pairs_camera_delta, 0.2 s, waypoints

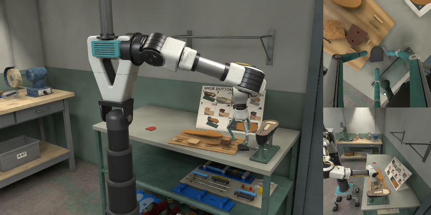R 446 179 1663, 16 88 45, 93 1 -35, 69, tips 0 -41 199, 35 20 199, -35 20 199. Base. Camera 1501, -3 -96 -27

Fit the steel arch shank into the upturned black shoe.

position x=+7 y=+23 z=+14 rotation rx=-6.6 ry=-4.6 rz=+13.1 grip=-3 thumb thumb_x=+0 thumb_y=+2 thumb_z=+0 index index_x=-1 index_y=+0 index_z=+0 middle middle_x=+0 middle_y=+0 middle_z=+0 | base forward=+0 left=+0 turn_left=+0.0
